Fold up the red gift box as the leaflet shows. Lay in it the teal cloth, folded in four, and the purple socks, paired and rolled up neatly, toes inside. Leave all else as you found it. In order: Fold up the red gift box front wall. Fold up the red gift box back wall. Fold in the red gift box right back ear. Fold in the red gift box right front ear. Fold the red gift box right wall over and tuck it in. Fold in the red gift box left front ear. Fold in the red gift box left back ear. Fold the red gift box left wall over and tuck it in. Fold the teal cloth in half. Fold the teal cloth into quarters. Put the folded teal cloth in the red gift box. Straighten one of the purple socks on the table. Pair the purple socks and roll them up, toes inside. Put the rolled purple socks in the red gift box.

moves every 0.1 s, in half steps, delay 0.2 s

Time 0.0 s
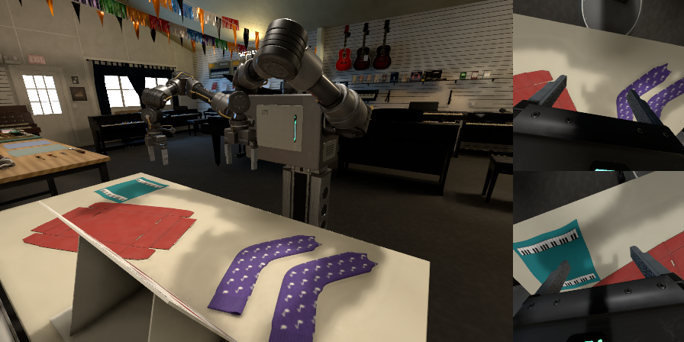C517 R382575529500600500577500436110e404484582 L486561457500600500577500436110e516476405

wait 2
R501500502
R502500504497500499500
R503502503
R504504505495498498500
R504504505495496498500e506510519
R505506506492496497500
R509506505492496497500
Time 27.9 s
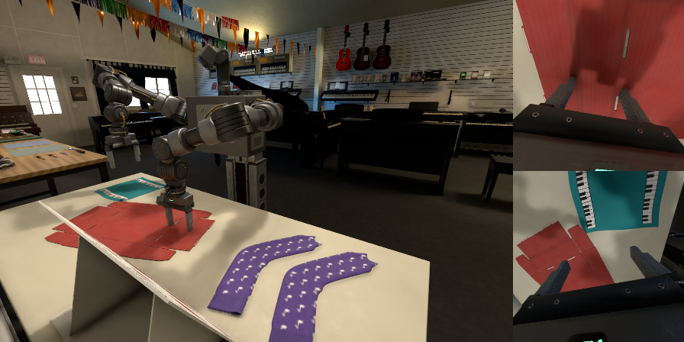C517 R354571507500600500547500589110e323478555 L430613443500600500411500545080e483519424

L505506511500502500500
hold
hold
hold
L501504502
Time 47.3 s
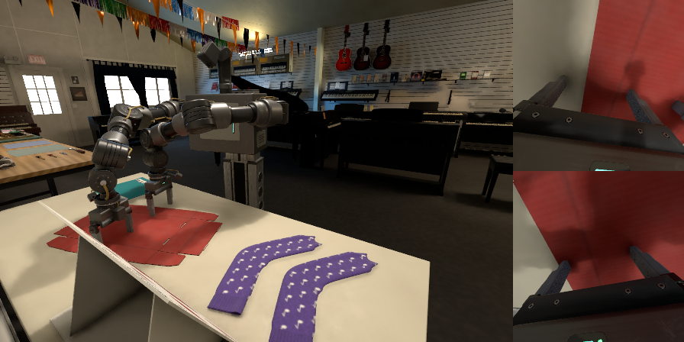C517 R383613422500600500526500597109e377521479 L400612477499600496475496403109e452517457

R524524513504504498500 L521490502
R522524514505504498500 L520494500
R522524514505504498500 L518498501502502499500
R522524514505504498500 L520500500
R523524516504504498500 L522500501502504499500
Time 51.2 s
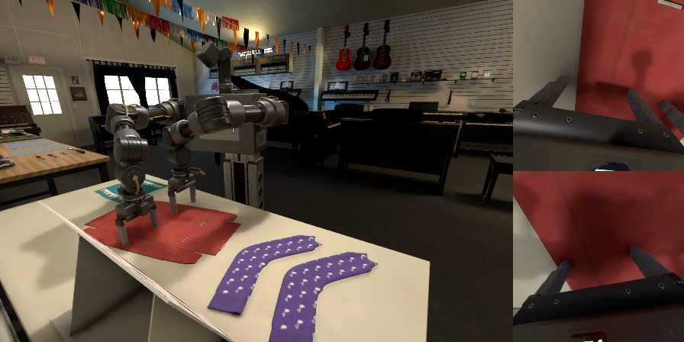C517 R400613430499600501540499592110e374520480 L423610477499600497462497408109e466515444

R500492480502492499500 L493504499500498500500
R501494478502494499500 L495504498
R501498478502496499500 L495504498500498500500
R501502478502496499500 L495504498500498500500
R502504479 L492504497
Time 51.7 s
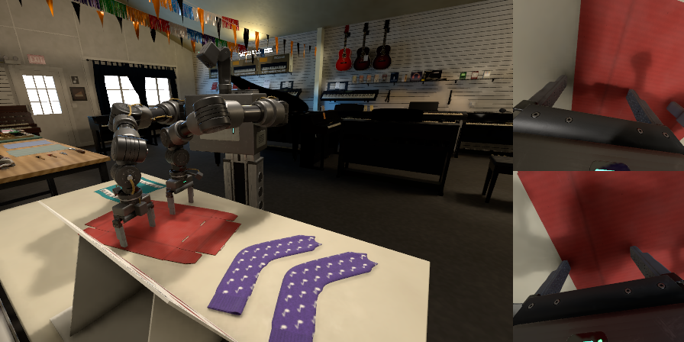C517 R400611426501600503535496594110e381520478 L421611477499600497464497407109e465515445

R501506482 L495504498500498500500
R502506486 L496502500
R502506490 L497502499498498501500
hold
hold
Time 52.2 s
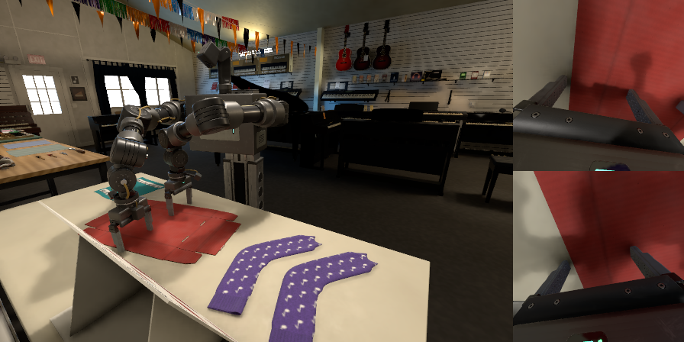C517 R400612422502600504534495594110e389523476 L420612476499600497465497406109e464516446

hold
hold
hold
L499500503
hold
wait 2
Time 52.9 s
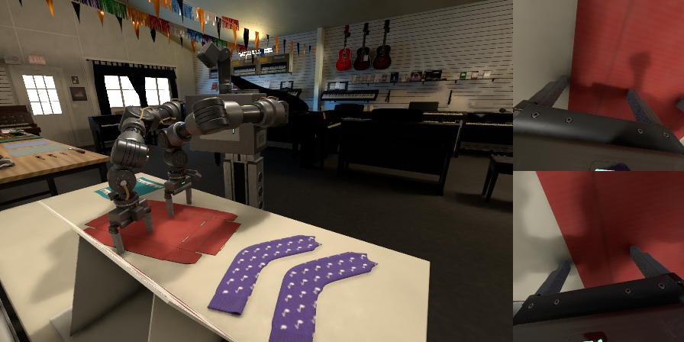C517 R400612421501600504534496594110e389523476 L420612476499600497466496406109e464516446

R498504505 L502502499
R499506512498500501500 L502506499502500499500
R500506511 L499508498
R501504508 L498508496
R503504507 L498504495
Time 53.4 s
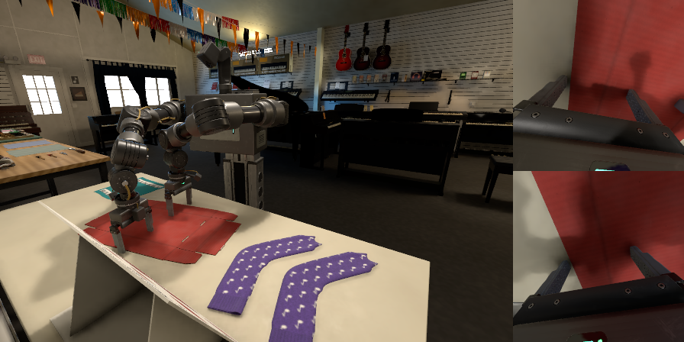C517 R400613423501600503534497594110e385522477 L420613476499600497466497406109e464517446

R502504510 L499502492498500501500
R503504512 L499502492
R503506512 L498502490496500500500
R505508511504500498500 L497504488
R506508513 L496504486
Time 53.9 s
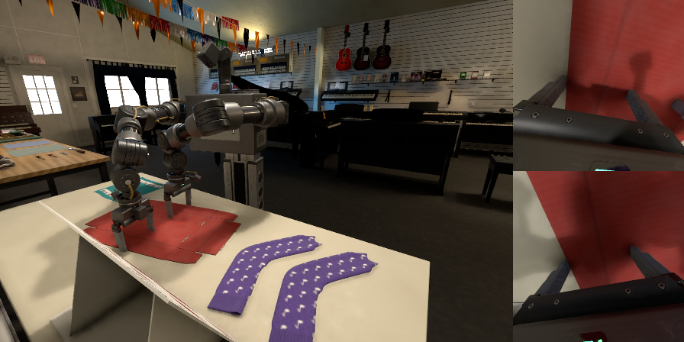C517 R400613424501600502534498594110e383522477 L419613475499600497465497406110e464517445

L496504486495500502500
hold
hold
L496498486
L496492486496498502500
L496488486
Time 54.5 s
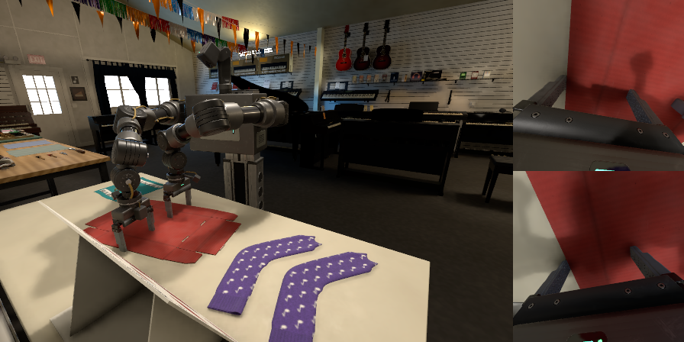C517 R400613424501600502534498594110e382522477 L419613475499600498465498406110e464517446

L496486486
L495486485
L495484485
R505510511 L494484483
L494482481
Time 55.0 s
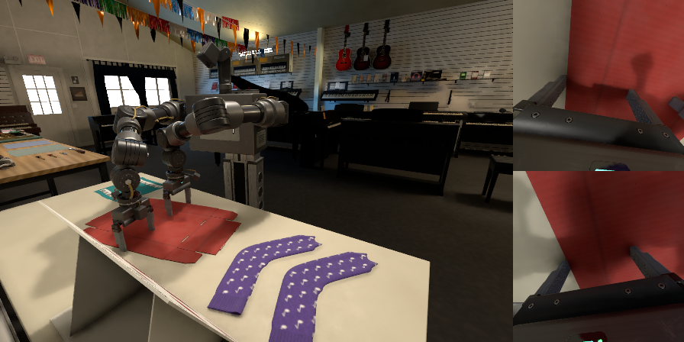C517 R400613424501600502534497594110e383522477 L419610475500600498465498406110e464515445

L495480478
L494480476
L493482475
L492482473
L491482471
